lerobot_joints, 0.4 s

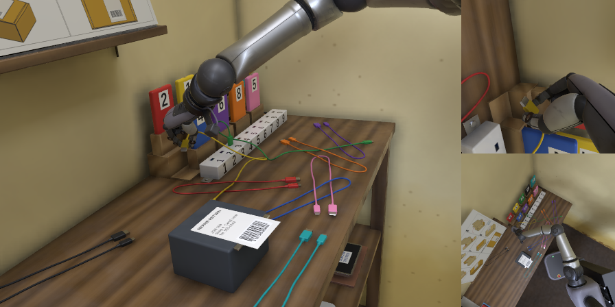R joints 36 93 115 89 37 49 -129, 392 -600 98, -23 -43 -87, 87 -50 2, 4, tips 13 28 104, 13 50 105, 5 38 53, -8 36 47. Torso joints 826. Base. Camera 561 257 419, -28 -88 -38, -94 33 -8
{"j1.pos": 36.5, "j2.pos": 92.6, "j3.pos": 115.0, "j4.pos": 89.3, "j5.pos": 36.9, "j6.pos": 48.9, "j7.pos": -129.4, "grip.pos": 5, "thumb_x.pos": 12.7, "thumb_y.pos": 27.5, "thumb_z.pos": 104.1, "index_x.pos": 13.0, "index_y.pos": 50.5, "index_z.pos": 105.3, "middle_x.pos": 5.3, "middle_y.pos": 37.7, "middle_z.pos": 52.6, "ring_x.pos": -8.3, "ring_y.pos": 36.0, "ring_z.pos": 47.1, "t1.pos": 825.8, "forward.pos": 0.0, "left.pos": 0.0, "turn_left.pos": 0.0}

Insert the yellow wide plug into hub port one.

{"j1.pos": 30.6, "j2.pos": 102.9, "j3.pos": 112.7, "j4.pos": 98.7, "j5.pos": 33.6, "j6.pos": 28.7, "j7.pos": -130.3, "grip.pos": 0, "thumb_x.pos": 14.6, "thumb_y.pos": 44.5, "thumb_z.pos": 98.1, "index_x.pos": 16.0, "index_y.pos": 33.0, "index_z.pos": 98.5, "middle_x.pos": 5.2, "middle_y.pos": 37.2, "middle_z.pos": 53.2, "ring_x.pos": -9.1, "ring_y.pos": 35.7, "ring_z.pos": 46.4, "t1.pos": 824.6, "forward.pos": 0.0, "left.pos": -0.1, "turn_left.pos": 0.0}
